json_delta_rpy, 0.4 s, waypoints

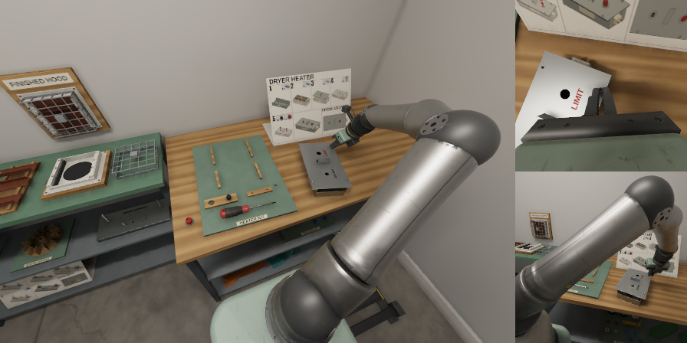R 516 -426 71, 45 7 -89, 15 -99 0, 8. Camera 6 122 641, 63 -24 -74, -35 -94 0

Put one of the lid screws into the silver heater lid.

{"arm": {"position": {"x": -0.3, "y": 0.2, "z": -2.9}, "rotation": {"roll": -0.4, "pitch": 0.3, "yaw": 0.5}, "grip": 0.00}}
